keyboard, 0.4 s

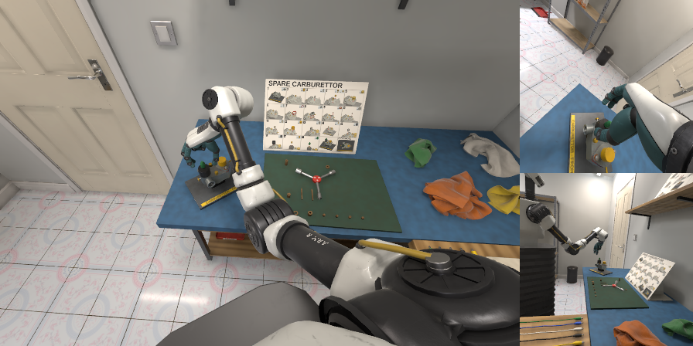R -173 491 463, -6 100 -4, -99 -6 -8, 50, tips 15 14 124, 24 79 126, 7 80 125, -10 40 66, -22 40 59. Base. Head -26 49. Camera 694, 0 76 65, 100 -1 0

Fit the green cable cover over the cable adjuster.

> d50 r36 s17 e13 z19 thumb 0 -10 0 index 0 10 0 middle 0 10 0
